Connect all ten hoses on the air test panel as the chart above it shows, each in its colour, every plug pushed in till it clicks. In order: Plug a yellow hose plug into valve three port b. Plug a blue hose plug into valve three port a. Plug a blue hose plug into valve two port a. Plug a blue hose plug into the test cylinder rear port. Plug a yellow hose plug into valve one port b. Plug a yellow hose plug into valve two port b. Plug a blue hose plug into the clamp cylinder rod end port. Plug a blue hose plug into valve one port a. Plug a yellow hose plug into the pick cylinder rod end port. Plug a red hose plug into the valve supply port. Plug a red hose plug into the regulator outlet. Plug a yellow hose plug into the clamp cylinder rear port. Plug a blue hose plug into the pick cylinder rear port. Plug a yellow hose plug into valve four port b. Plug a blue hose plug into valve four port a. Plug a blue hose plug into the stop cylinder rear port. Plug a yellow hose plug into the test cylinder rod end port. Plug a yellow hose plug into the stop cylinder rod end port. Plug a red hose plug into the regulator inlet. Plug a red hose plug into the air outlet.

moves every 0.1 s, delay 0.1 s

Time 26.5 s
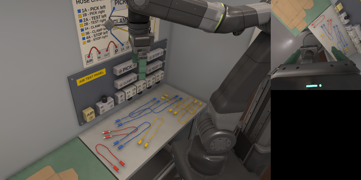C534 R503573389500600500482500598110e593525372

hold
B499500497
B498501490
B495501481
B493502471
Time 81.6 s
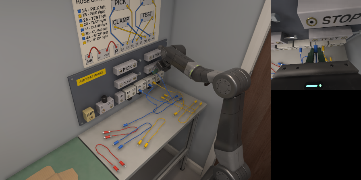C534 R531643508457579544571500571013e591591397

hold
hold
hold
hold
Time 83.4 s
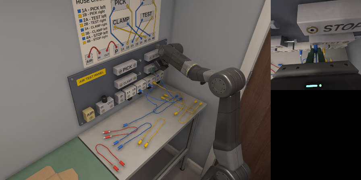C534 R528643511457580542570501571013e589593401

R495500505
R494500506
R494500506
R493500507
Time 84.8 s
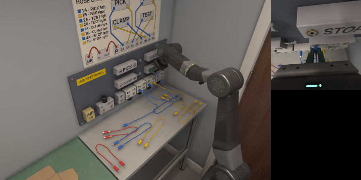C534 R527643512457580543570500571013e588594402

hold
hold
hold
R503497497
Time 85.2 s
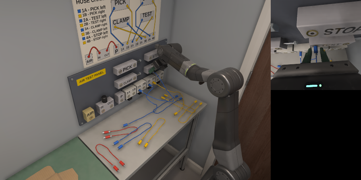C534 R527643513457579543570500571029e588594401

R506493493
R512488485500498501500
R518483477500494500500
R518485467500489500500
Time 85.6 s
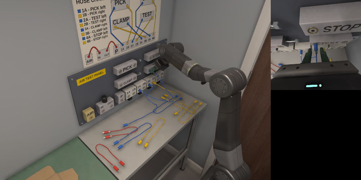C534 R528641511456579543570500571029e590592398

R510495456500484500500
R501505449500480500500
R493513446500476500500
R487519447500474500500
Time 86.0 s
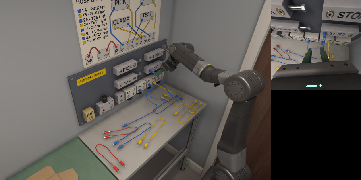C534 R534638492447579532552500586029e599588386

R485523449499472500500
R483524451499471500500
R482524453500471500500
R482524453500470500500
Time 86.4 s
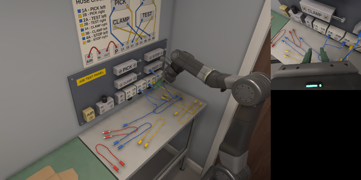C534 R528647469439579508513500599029e601587380

R482525453499470500500
R482525454499470500500
R482525454500470500500
R482526453500471500500
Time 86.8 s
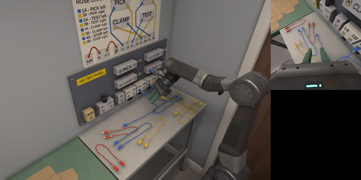C534 R520658449441579481468500595029e599587382

R482527453499472500500
R482528453499473500500
R483530453500475500500
R485531458500478500500
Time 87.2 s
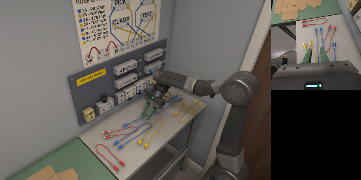C534 R512670429455578458432500573029e592589385

R488532466500483500500
R492529478500488500500
R497521490500493500500
R500513498
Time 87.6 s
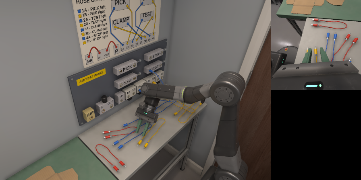C534 R506684414468579447414500552029e583591387

hold
hold
hold
hold
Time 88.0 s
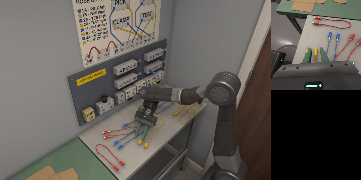C534 R506687413469579447413500550029e581592388

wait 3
R502504500
R503509500500501500500
R502516500500502500500
R502521500
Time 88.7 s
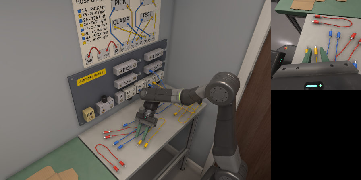C534 R506690413468579447414500551029e580592389

R502518500
R501512500
hold
R500501499
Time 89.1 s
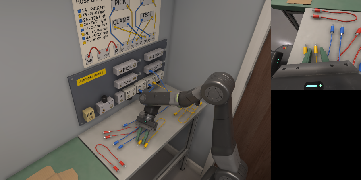C534 R507697413468579447414500551029e577594391

R500500499500500500471
hold
hold
hold
hold
